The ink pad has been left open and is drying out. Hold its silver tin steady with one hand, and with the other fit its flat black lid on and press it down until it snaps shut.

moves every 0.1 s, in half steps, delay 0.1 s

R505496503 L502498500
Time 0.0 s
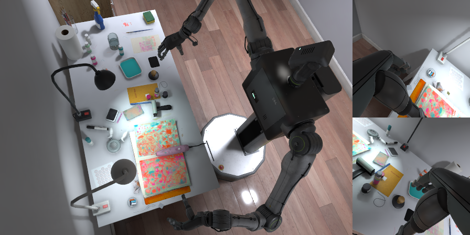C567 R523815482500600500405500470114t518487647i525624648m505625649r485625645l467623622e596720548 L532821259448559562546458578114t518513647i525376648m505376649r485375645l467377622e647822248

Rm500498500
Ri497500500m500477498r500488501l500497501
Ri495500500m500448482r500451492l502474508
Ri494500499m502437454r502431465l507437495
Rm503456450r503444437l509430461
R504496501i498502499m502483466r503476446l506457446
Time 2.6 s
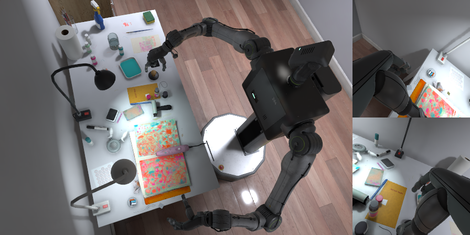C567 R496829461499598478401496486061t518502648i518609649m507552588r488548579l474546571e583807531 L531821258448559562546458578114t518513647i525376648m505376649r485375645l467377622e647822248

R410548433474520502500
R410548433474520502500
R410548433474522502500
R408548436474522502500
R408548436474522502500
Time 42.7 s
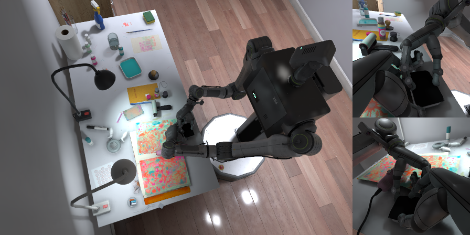C567 R551868380526569432407499463029t524522648i521586649m507553575r488551566l474549560e638859449 L545870376561576524537500407057t517496648i516395649m508448584r488451574l475453567e602833336

Rt496528493i500476493 Lt501492501i502507501m500500496r500500497l500499497
Rt496529493i500475493 Lt501493501i502506501r500499497
Lt500494501i501505501m500499499l500499499
Lt500495500i501504500m500500501r499499500l500500501
R507522494505502497500 Lt500498500i501501500m500500503r500500502l500501502
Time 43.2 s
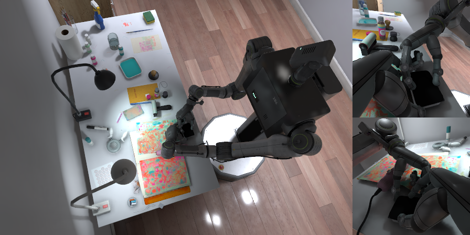C567 R551868380526569432407499463029t524522648i522585649m507553575r488551566l474549560e638859449 L545870376561575524537500407058t517497648i517394649m508448579r489451570l475452564e601833335

R507510494505504497500 Lt500504500i501495501m500501506l500500503
R506502492505506495500 Lt500508500i501490500m500500507r500500502l500501504
R504496493503506495500t497527493i500476494 Lt500509500i501490500m500500506r500500502l500500504
R503494495501504498500i501477494 Li501492499r500500502l499500505
R503494497t500525494i501479495 L502500500t501502500r500500502l500500504
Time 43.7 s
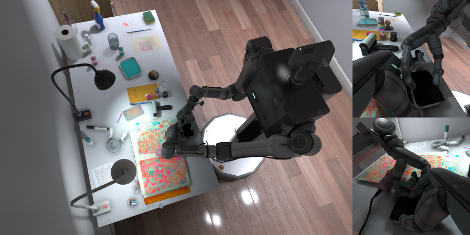C567 R552867379525570433406501466029t519523648i519586649m507553575r488552566l474549560e639859446 L545870376561575525537500407073t517506648i518382649m508448588r489451574l475453568e602834336

R503490497t501523495i502480495 L495492497i501500500r499500502l500500504
R504482499t501521496i502481496 L484480492i500501500r499500502l500500504
R502470500t501519496i502482496 L470464485i500502500r500501502
R500460500t501518496i501483496 L460452479l500500499
R492454502t501517497i501484497 L455442468r500501501
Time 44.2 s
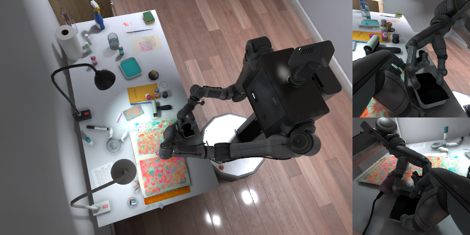C567 R552863379525570433406501467029t518524648i519587649m507553575r488552566l474549561e639859445 L542867374562575524537500407073t518506648i518383649m508448588r488451578l474453573e599831334

R484450502t501516497i501485497 L453434458
R476456504 L455432451
R472464505t501515497i502486497 L461438450
R479478505t501514497 L469448456
L476456462
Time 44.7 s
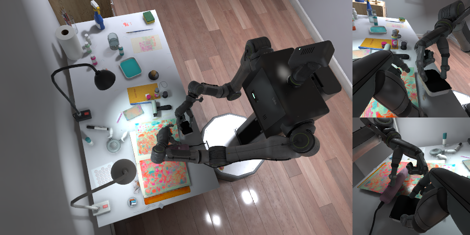C567 R547854380525570433406501466028t518524648i518587649m507553575r488552566l474549561e630859448 L532853365562575524537500407073t518506648i518383649m508448588r488452578l474453571e589821326

L486472477
Rt501516497i501484497
L501496498
Rt501517496i501483496
L502498500
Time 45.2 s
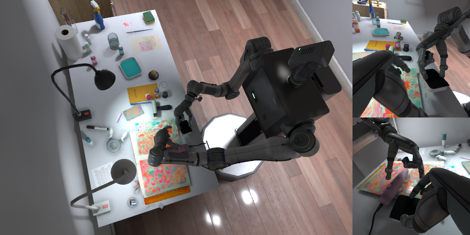C567 R546854380525570433406501466028t518524648i518587649m507553575r488552566l474549561e627859449 L529849361562575525537500407073t518506648i518383649m508448588r488452578l474453571e585817322

R500498500t501516497i502485497
R490494509500502500500
R474492521500504500500
R455488536500508500500
R440486548500510500500
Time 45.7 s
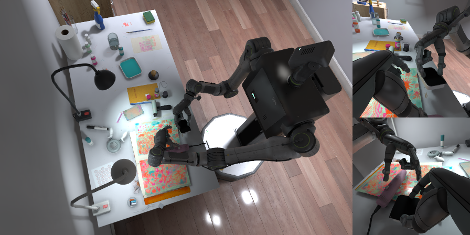C567 R544853382524570433405501468029t518524648i519587649m507553575r488552566l474549561e625859452 L529849361562575525537500407073t518506648i518383649m508448588r488452578l474453571e585817321

R423484556500514500500
R407482559500516500500
R395484558500518502500
R386484556500520502500
R380488548500522502500
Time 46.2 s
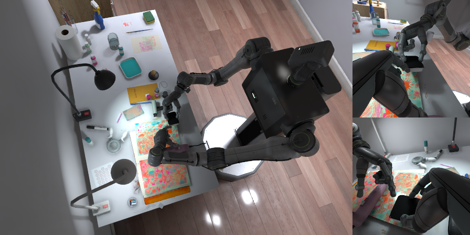C567 R524850394517570430402502478029t518524648i519587649m507553575r488552566l474549561e609855471 L529849361562575525537500407073t518506648i518383649m508448588r488452578l474453571e585817321

R376490540500524500500
R374494533500524502500
R373496529500524502500
R375498526500524502500
R374498524500524502500
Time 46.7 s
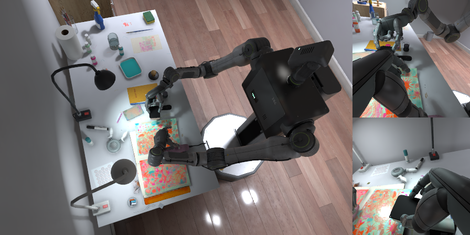C567 R496849403505570428400502494029t518524648i519587649m507553575r488552566l474549561e590847480 L529849361562575524537500407073t518506648i518383649m508448588r488452578l474453571e585817321

R378498521502524501500
R381498519502524501500
R386500515502522501500
R391504510500520502500
R398508504500520502500
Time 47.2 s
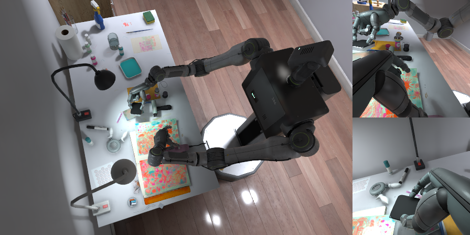C567 R468849408494570429401502510029t518524648i519587649m507553575r488552566l474549561e574839477 L529849361562575524537500407073t518506648i518383649m508448588r488452578l474453571e585817321

R403510497500518502500
R411512491502516501500
R416514485502514501500
R425516481502514501500
R431518478500512502500
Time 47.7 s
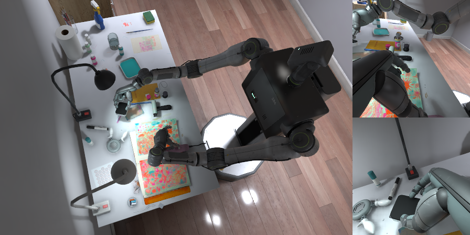C567 R445852407485570430403501522029t518524648i519587649m507553575r488552566l474549561e559830467 L529849361562575524537500407073t518506648i518383649m508448588r488452578l474453571e585817321

R439522478500510500500
R446526480502510500500
R455530482
R465534484
R476536487
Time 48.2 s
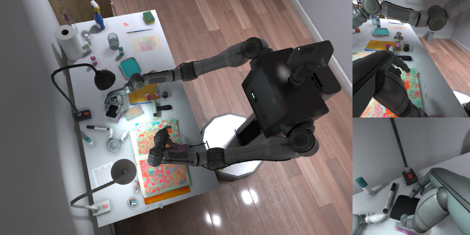C567 R433857404481570431404502528029t518524648i519587649m507553575r488552566l474549561e552824459 L529849361562575524537500407073t518506648i518383649m508448588r488452578l474453571e585817322

R487538491500502502500
R497536495
R501530496
R503522497
R503516497
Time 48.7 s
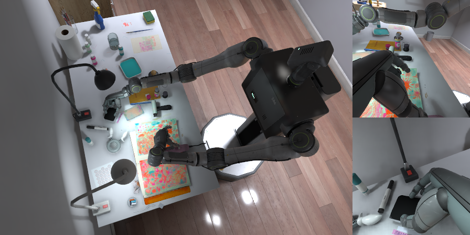C567 R430865403480570431404501529029t518524648i519587649m507553575r488552566l474549561e549821455 L529849361562575524537500407073t518506648i518383649m508448588r488452578l474453571e585817322

R506510499
R504504499
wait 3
Rt501515497r499500501
R504500499t500508499i500492499m500499505r499500503l501499502
R506496499t499500500i499501500m500499510r500499507l501498507
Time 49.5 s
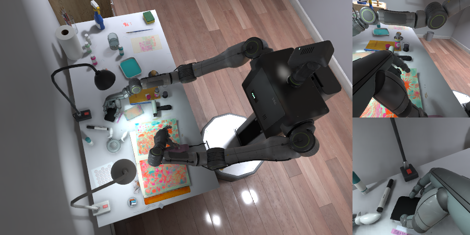C567 R429867403480570431404501529029t518524648i519587649m507553575r488552566l474549561e549821454 L529849361562575524537500407073t518506648i518383649m508448588r488452578l474453571e585817322

R506492499t500496500i499505500m500501509r500497507l501496507
R506482499t500496500m500500507r500498505l501498507
R506470501t500495500i499505500m500499504l500500504
R512454505t500499500r500500502l500500502
R523444511i500501500m500500501r500500502l500500501
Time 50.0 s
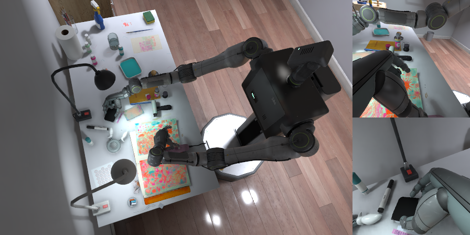C567 R430865403480570431404501529034t518520648i518592649m507552587r488549575l475546570e549821455 L529849361562575524537500407073t518506648i518383649m508448588r488452578l474453571e585817322

R537438518i500499500r500500502
R552436527
R559440531r500499502
R561446532
R555456530
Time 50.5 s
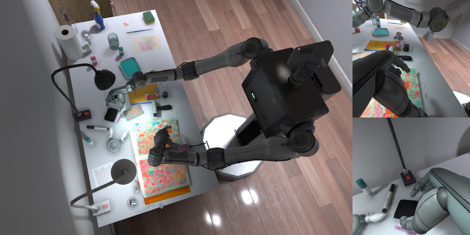C567 R439851408479570432404501530034t518520648i518592649m507552588r488548578l474546571e557828466 L529849361562575525537500407073t518506648i518383649m508448588r488452578l474453571e585817322

R545466524
R530478513
hold
hold
hold
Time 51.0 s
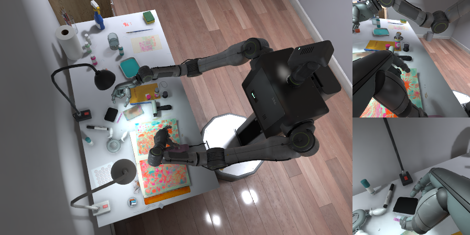C567 R446846412480570431404501529034t518520648i518592649m507552588r488548579l474546571e560831471 L529849361562575524537500407073t518506648i518383649m508448588r488452578l474453571e585817321

hold
hold
hold
R502496500
hold
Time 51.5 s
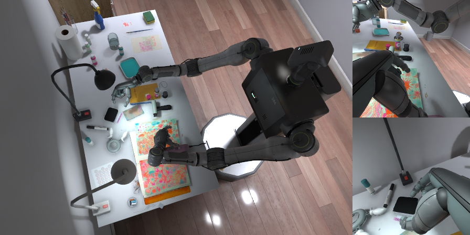C567 R446846412480570431404501529034t518520648i518592649m507552588r488548579l474546571e560831471 L529849361562575524537500407073t518506648i518383649m508448588r488452578l474453571e585817321

hold
hold
hold
hold
hold
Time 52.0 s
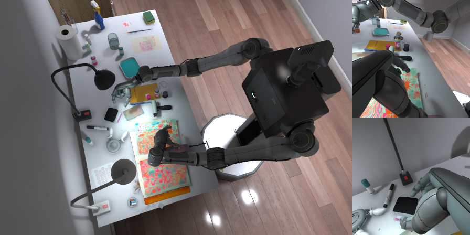C567 R446846412480570431404501529034t518520648i518592649m507552588r488548579l474546571e560830471 L529849361562575524537500407073t518506648i518383649m508448588r488452578l474453571e585817321

done
